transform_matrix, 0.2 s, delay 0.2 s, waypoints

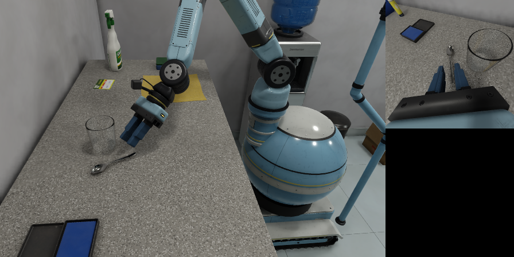R 748 443 62, 61 50 -62, 64 -77 0, 25. Camera 645 1060 526, -10 -81 -57, -99 10 4
matrix: 0.476 0.637 0.607 0.748 0.392 -0.771 0.502 0.443 0.788 -0.001 -0.616 0.062; gripper: 0.025

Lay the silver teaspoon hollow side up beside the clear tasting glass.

matrix: 0.476 0.637 0.607 0.764 0.392 -0.771 0.502 0.454 0.787 -0.001 -0.617 0.036
